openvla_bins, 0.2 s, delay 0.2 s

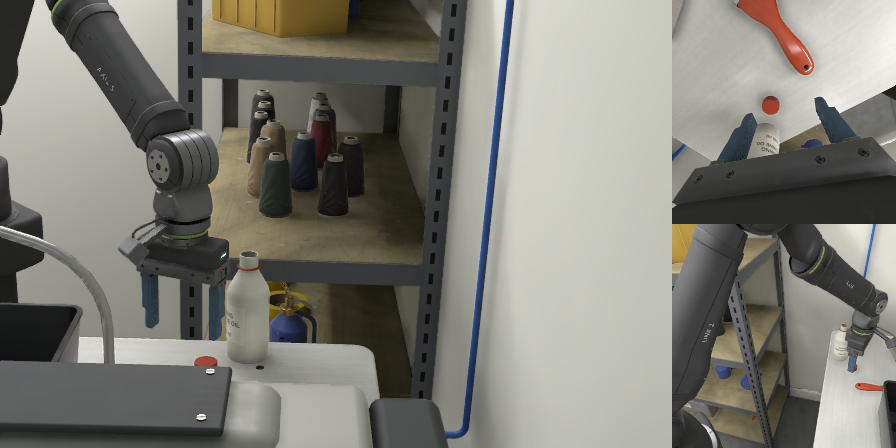R -202 131 1280, -5 94 34, -95 -15 28, 81. Camera 638, 5 -94 -34

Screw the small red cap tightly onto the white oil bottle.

128 128 128 128 128 128 188
